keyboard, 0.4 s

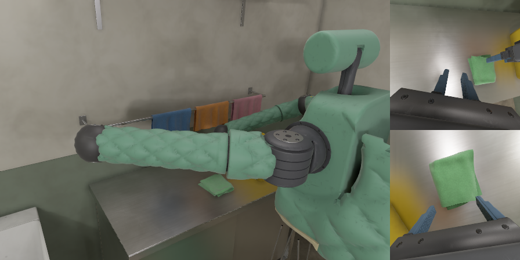R 149 843 1422, -6 100 -5, -88 -7 -48, 96. L -24 738 1266, -5 87 50, 97 -9 24, 30. Base. Camera 948, 1 40 92, 100 -3 0

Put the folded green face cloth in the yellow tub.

R> a4 f1 s16 i3 l2 z5 L> a71 r26 w3 i11 e6 j2
